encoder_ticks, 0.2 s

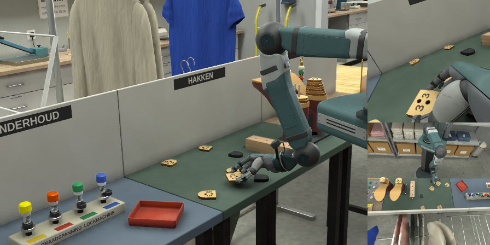R joints -37 77 127 -91 71, 391 299 831, 18 85 -50, 98 -20 0, 35, tips 15 13 124, 15 81 125, 6 44 68. Torso joints 738. Base. Camera -924 1005 1440, 89 -36 -28, -39 -92 -4
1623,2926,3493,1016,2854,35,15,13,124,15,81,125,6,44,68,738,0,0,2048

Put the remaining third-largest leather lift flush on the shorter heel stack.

1670,2859,3556,1019,2854,20,15,17,124,15,77,125,6,44,68,738,0,0,2048
